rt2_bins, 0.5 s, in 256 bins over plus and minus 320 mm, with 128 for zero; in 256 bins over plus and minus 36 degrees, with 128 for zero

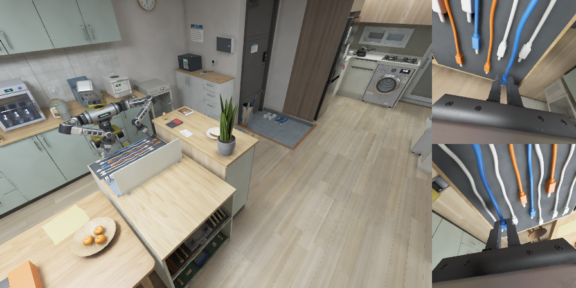R 355 -184 54, 1 -43 -90, 98 -16 9, 13. L 374 253 55, 5 42 -91, -100 -3 -7, 13. Base. Camera 1973 -502 1151, -53 60 -60, 75 66 0

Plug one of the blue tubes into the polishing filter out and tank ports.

0 135 123 140 183 98 91 255 135 123 140 69 109 159 255 128 128 128
